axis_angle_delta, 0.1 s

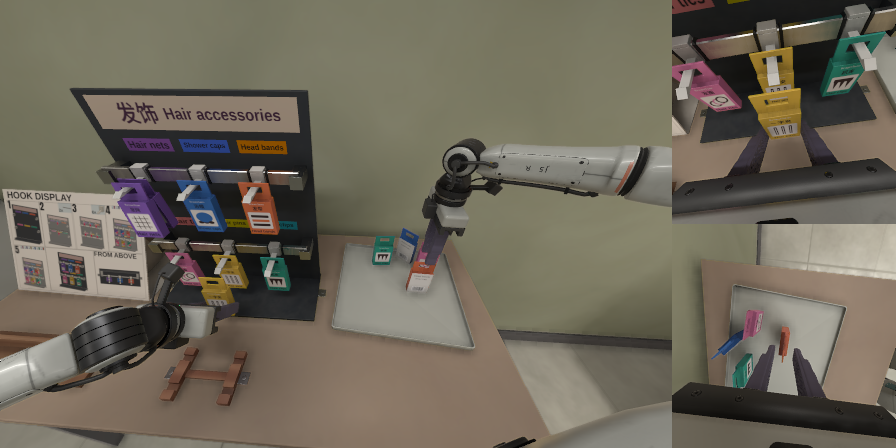R 469 -384 156, 0 0 -100, -91 42 0, 33. L 526 145 86, 60 -23 -77, -37 -93 0, 57. Base. Head -18 38. Camera 152 -27 577, 75 -24 -62, -31 -95 0

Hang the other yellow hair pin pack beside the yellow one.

right position: 0.0 0.0 0.0; rotation: -0.71 -0.52 -0.47 0.3
left position: 0.0 -0.1 0.0; gripper: 5.3
base: 0.0 0.0 0.0
